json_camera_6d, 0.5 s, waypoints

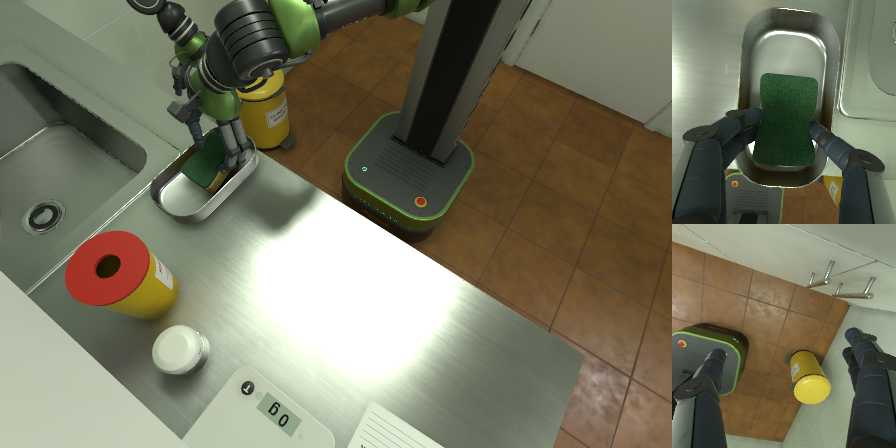R -313 -321 864, -8 47 88, -97 -23 4, 126, tips 0 -75 146, 12 74 147, -12 74 147. L -215 -125 625, -23 66 72, -82 -53 23, 47, tips 0 33 146, 12 -31 147, -12 -31 147. Camera 1467, 3 -44 -90
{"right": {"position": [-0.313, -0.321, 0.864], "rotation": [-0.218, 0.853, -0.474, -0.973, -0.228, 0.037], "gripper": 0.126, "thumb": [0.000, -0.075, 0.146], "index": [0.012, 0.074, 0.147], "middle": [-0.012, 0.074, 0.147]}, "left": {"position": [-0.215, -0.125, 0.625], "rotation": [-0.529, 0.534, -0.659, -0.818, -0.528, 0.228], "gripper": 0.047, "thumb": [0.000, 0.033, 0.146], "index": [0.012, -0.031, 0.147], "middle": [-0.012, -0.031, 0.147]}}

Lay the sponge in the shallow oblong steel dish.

{"right": {"position": [-0.313, -0.321, 0.864], "rotation": [-0.218, 0.853, -0.474, -0.973, -0.229, 0.036], "gripper": 0.126, "thumb": [0.000, -0.075, 0.146], "index": [0.012, 0.074, 0.147], "middle": [-0.012, 0.074, 0.147]}, "left": {"position": [-0.215, -0.124, 0.625], "rotation": [-0.519, 0.540, -0.663, -0.824, -0.521, 0.221], "gripper": 0.068, "thumb": [0.000, 0.044, 0.146], "index": [0.012, -0.042, 0.147], "middle": [-0.012, -0.043, 0.147]}}
